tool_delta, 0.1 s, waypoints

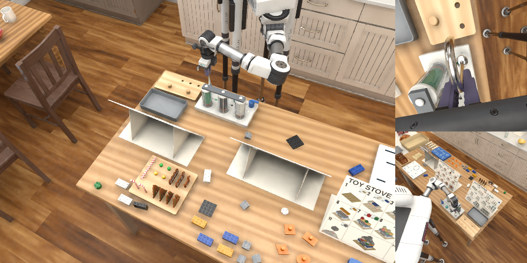R -41 1229 1210, -4 100 2, 47 0 89, 9. Base. Camera 2249, -6 82 56, 100 8 0

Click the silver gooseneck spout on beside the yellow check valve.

R501500506499499499491 B501500500
